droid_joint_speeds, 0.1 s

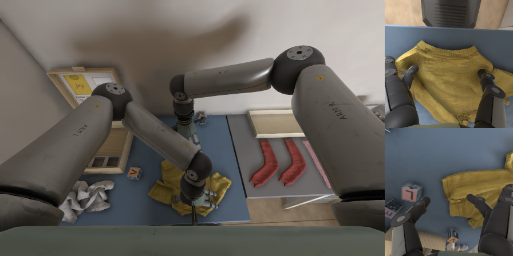R joints 97 3 -111 87 -70 8 -34, 503 29 930, 0 -1 -100, -88 -48 0, 74, tips 0 -48 145, 23 101 130, 0 44 147, -23 103 129. L joints 83 0 -118 122 -70 -20 120, 259 0 838, -1 1 -100, 0 100 1, 122, tips 0 70 146, 23 -100 131, 0 -69 146, -23 -100 132. Torso joints 789. Base. Head 0 52. Camera 131 0 1508, 61 0 -79, 0 -100 0

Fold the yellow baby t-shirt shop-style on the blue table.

[-0.14, 0.21, 0.06, 0.13, -0.05, -0.17, 0.47, 0.51, 0.000, 0.000, 0.000, 0.000, 0.000, 0.000, 0.000, 0.031, 0.002, 0.000, 0.000, 0.000, -0.08, 0.00, -0.07, -0.09, 0.05, -0.07, -0.08, 0.04, 0.000, 0.000, 0.000, 0.000, 0.000, 0.000, 0.000, 0.000, 0.000, 0.000, 0.000, 0.000, 0.039, 0.000, 0.000, 0.00, 0.00, 0.00]
